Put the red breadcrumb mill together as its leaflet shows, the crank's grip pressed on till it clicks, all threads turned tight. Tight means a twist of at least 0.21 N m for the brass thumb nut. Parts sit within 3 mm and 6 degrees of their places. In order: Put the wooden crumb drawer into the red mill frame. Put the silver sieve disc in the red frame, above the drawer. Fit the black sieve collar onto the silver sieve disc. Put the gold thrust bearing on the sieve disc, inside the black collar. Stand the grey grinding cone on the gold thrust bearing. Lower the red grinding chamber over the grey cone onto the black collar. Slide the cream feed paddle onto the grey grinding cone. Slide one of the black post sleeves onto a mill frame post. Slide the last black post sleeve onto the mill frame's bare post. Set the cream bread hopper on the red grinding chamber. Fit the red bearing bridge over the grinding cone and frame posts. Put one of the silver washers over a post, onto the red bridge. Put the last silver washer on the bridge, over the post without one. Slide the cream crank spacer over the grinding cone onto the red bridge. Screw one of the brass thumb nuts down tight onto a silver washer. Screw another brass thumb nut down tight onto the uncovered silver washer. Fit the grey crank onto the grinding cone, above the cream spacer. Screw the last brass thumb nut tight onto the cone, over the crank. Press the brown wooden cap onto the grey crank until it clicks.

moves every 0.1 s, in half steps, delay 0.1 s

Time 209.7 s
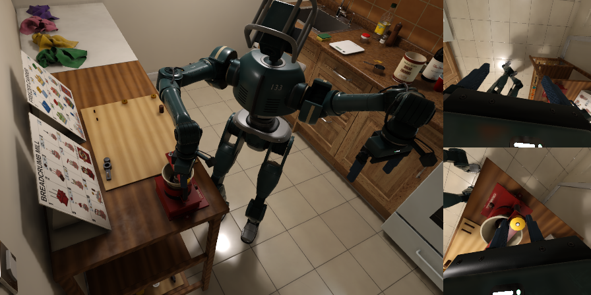C545 R489700404500600498479498402037e466651476 L611644375500600499405499469110e648622432

hold
hold
hold
R500500502502508500500
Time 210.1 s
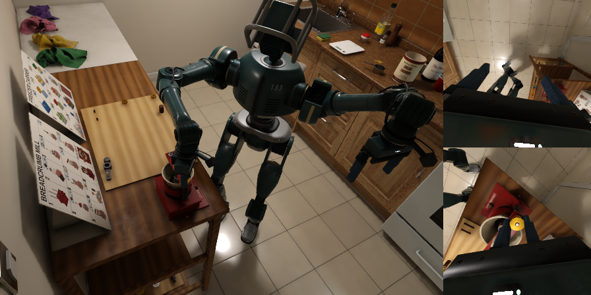C545 R489700403500600498479498402027e466651476 L611644374500600499405499469110e648622432

R500500502502548500500
R500500502500592498500
R500500502500614498500e502488502
R500500502500618498500
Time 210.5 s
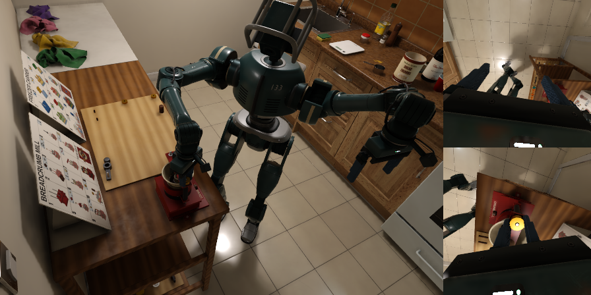C545 R489700403500600498439499421027e466651476 L611645374500600499405499469110e648622432

R500500502500618498500
R500500502500620498500
R500500502500618498500
R500500502498618496500
